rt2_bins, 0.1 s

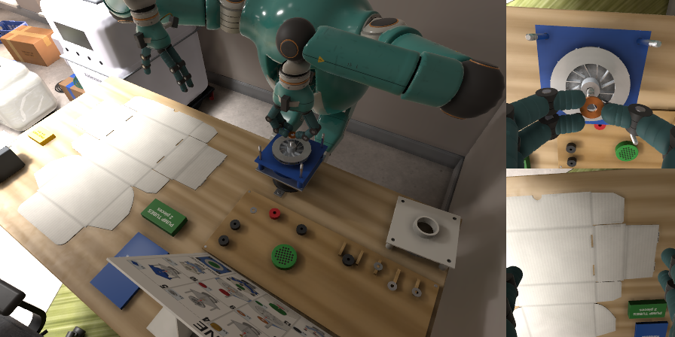R 438 -220 957, 0 0 -100, 0 100 0, 126, tips 0 -75 146, 12 74 147, -12 74 147. L 414 149 899, 0 0 -100, 0 100 0, 13, tips 0 18 130, 12 -12 131, -12 -12 131. Base. Camera 882 392 1406, -51 -40 -77, -55 83 -7

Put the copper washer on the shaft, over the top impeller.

0 128 128 128 128 128 128 0 128 128 128 128 128 128 128 128 128 128 127 124 128 128 128 255 128 128 128 128 128 128 128 128 128 128 128 128
